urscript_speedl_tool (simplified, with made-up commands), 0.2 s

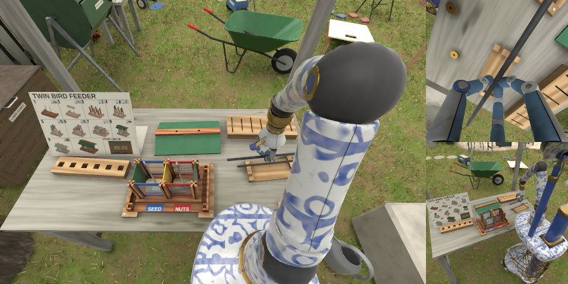R 204 634 400, 0 100 -5, -9 5 99, 8, tips 0 -16 147, 9 6 145, -6 6 146. Base. Head 0 54. Camera 1594, 0 81 59, 100 0 0

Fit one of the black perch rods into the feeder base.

speedl(in_tool([0.261, 0.031, -0.083, 0.34, 0.03, 0.08]), a=5)
rq_move(255)
set_thumb([0.000, 0.000, 0.000])
set_index([0.000, 0.000, 0.000])
set_middle([0.000, 0.000, 0.000])
set_base([0.000, 0.000, 0.00])
set_head([0.00, 0.00])
